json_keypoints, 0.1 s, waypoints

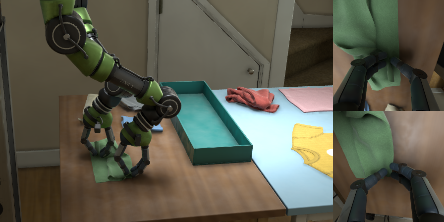R 293 -209 20, -14 0 -99, 99 0 -14, 5, tips 0 -11 144, 12 11 146, -12 11 146. L 210 -76 18, 1 0 -100, -99 17 -1, 8, tips 0 13 145, 12 -12 146, -12 -11 146. Base. Camera 127 -1543 788, 18 90 -39, 98 -18 4
{"right": {"points": [310.1, -208.7, 138.7, 281.0, -208.6, 21.6, 305.9, -208.6, 18.1], "thumb": [0.0, -11.2, 144.4], "index": [11.5, 10.9, 145.8], "middle": [-11.5, 11.1, 145.7]}, "left": {"points": [209.0, -76.1, 137.9, 196.1, -73.7, 17.8, 223.4, -78.4, 17.9], "thumb": [0.0, 13.3, 145.4], "index": [11.5, -11.7, 146.5], "middle": [-11.5, -11.3, 146.2]}, "base": [0.0, 0.0, 0.000]}

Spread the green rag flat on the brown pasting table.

{"right": {"points": [315.5, -204.3, 137.3, 275.9, -204.6, 23.6, 295.9, -204.6, 18.5], "thumb": [0.0, -7.9, 143.6], "index": [11.5, 8.0, 145.2], "middle": [-11.5, 8.8, 145.1]}, "left": {"points": [207.3, -74.9, 135.1, 194.9, -72.8, 14.9, 223.3, -77.4, 15.4], "thumb": [0.0, 13.1, 145.3], "index": [11.5, -12.4, 146.5], "middle": [-11.5, -13.2, 147.8]}, "base": [0.2, 0.0, 0.000]}
